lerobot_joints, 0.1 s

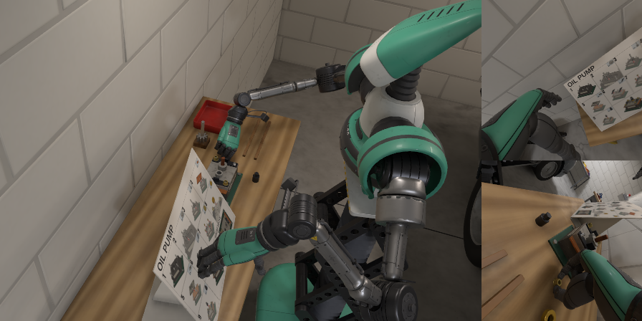R joints 22 52 -38 92 90 -57 -89, 445 -222 14, 30 3 -95, -7 100 1, 7, tips 15 31 123, 16 62 124, 7 45 62, -10 41 56, -22 42 51. L joints 2 57 41 118 66 -101 4, 373 466 342, 0 0 -100, -100 0 0, 96, tips 15 12 123, 21 -106 124, 4 -106 125, -13 -107 122, -28 -104 102. Torso joints 370. Base. Camera 390 1023 1132, 0 -74 -67, -99 -9 11
{"right_j1.pos": 22.2, "right_j2.pos": 52.3, "right_j3.pos": -38.1, "right_j4.pos": 92.0, "right_j5.pos": 90.1, "right_j6.pos": -57.1, "right_j7.pos": -89.3, "right_grip.pos": 8, "right_thumb_x.pos": 15.0, "right_thumb_y.pos": 31.0, "right_thumb_z.pos": 123.2, "right_index_x.pos": 15.9, "right_index_y.pos": 61.8, "right_index_z.pos": 124.2, "right_middle_x.pos": 6.5, "right_middle_y.pos": 45.0, "right_middle_z.pos": 62.5, "right_ring_x.pos": -10.2, "right_ring_y.pos": 41.5, "right_ring_z.pos": 56.2, "right_little_x.pos": -22.0, "right_little_y.pos": 41.9, "right_little_z.pos": 50.8, "left_j1.pos": 1.6, "left_j2.pos": 56.6, "left_j3.pos": 41.1, "left_j4.pos": 117.7, "left_j5.pos": 66.1, "left_j6.pos": -101.2, "left_j7.pos": 3.9, "left_grip.pos": 100, "left_thumb_x.pos": 15.0, "left_thumb_y.pos": 12.0, "left_thumb_z.pos": 123.1, "left_index_x.pos": 21.1, "left_index_y.pos": -105.6, "left_index_z.pos": 124.2, "left_middle_x.pos": 4.0, "left_middle_y.pos": -106.2, "left_middle_z.pos": 125.3, "left_ring_x.pos": -12.6, "left_ring_y.pos": -106.9, "left_ring_z.pos": 121.5, "left_little_x.pos": -28.1, "left_little_y.pos": -104.4, "left_little_z.pos": 102.2, "t1.pos": 370.2, "forward.pos": 0.0, "left.pos": 0.0, "turn_left.pos": 0.0}

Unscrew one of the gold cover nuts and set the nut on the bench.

{"right_j1.pos": 22.4, "right_j2.pos": 52.5, "right_j3.pos": -38.0, "right_j4.pos": 92.4, "right_j5.pos": 90.2, "right_j6.pos": -57.5, "right_j7.pos": -89.0, "right_grip.pos": 11, "right_thumb_x.pos": 15.9, "right_thumb_y.pos": 28.2, "right_thumb_z.pos": 124.2, "right_index_x.pos": 15.8, "right_index_y.pos": 62.7, "right_index_z.pos": 124.4, "right_middle_x.pos": 6.4, "right_middle_y.pos": 44.5, "right_middle_z.pos": 63.1, "right_ring_x.pos": -10.6, "right_ring_y.pos": 42.1, "right_ring_z.pos": 56.1, "right_little_x.pos": -21.4, "right_little_y.pos": 41.5, "right_little_z.pos": 51.0, "left_j1.pos": 1.7, "left_j2.pos": 56.6, "left_j3.pos": 40.9, "left_j4.pos": 117.7, "left_j5.pos": 66.2, "left_j6.pos": -101.1, "left_j7.pos": 4.0, "left_grip.pos": 100, "left_thumb_x.pos": 15.0, "left_thumb_y.pos": 12.0, "left_thumb_z.pos": 123.1, "left_index_x.pos": 21.1, "left_index_y.pos": -105.6, "left_index_z.pos": 124.2, "left_middle_x.pos": 4.0, "left_middle_y.pos": -106.2, "left_middle_z.pos": 125.3, "left_ring_x.pos": -12.6, "left_ring_y.pos": -106.9, "left_ring_z.pos": 121.5, "left_little_x.pos": -28.2, "left_little_y.pos": -104.4, "left_little_z.pos": 102.2, "t1.pos": 370.1, "forward.pos": 0.1, "left.pos": 0.0, "turn_left.pos": 0.0}
